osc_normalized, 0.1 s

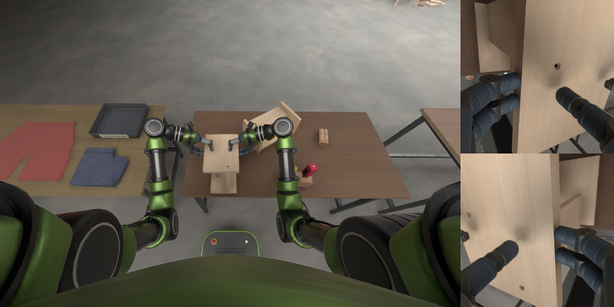R 493 -27 354, 0 49 -87, 1 -87 -49, 34, tips 0 -27 145, 12 24 146, -12 24 146. L 493 110 354, 1 -49 -87, 1 -87 49, 33, tips 0 27 145, 12 -23 146, -12 -23 146. Base. Head 0 60. Camera 100 0 1013, 50 0 -87, 0 -100 0

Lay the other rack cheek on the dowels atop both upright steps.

[0.000, -0.019, 0.010, 0.000, 0.000, 0.000, 0.73, 0.000, 0.000, 0.000, 0.000, 0.005, 0.006, 0.000, 0.000, 0.000, 0.000, 0.013, 0.010, 0.000, 0.000, 0.000, 0.74, 0.000, 0.000, 0.000, 0.000, -0.008, 0.002, 0.000, 0.000, 0.000, 0.000, 0.000, 0.000, 0.000, 0.000]
